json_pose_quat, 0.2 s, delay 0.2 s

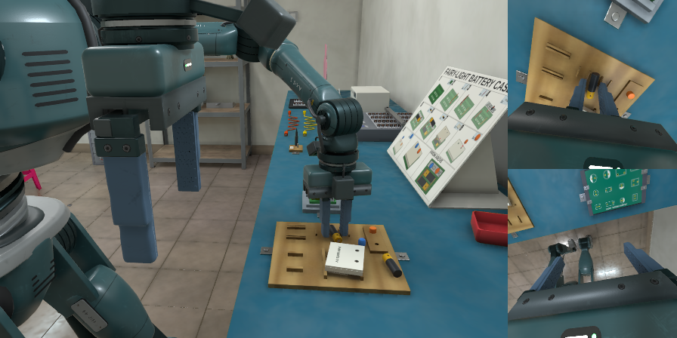R 331 -252 1045, 0 0 -100, 0 -100 0, 110. L 501 134 826, 0 0 -100, 98 21 0, 24. Base. Camera 432 -526 1172, -11 94 -33, 99 11 -2
{"right": {"position": [0.331, -0.252, 1.045], "rotation": [0.000, 1.000, 0.000, 0.000], "gripper": 0.110}, "left": {"position": [0.501, 0.134, 0.826], "rotation": [0.003, 0.629, 0.777, 0.000], "gripper": 0.024}, "base": [0.000, 0.000, 0.000]}

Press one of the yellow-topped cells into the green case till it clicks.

{"left": {"gripper": 0.009}}
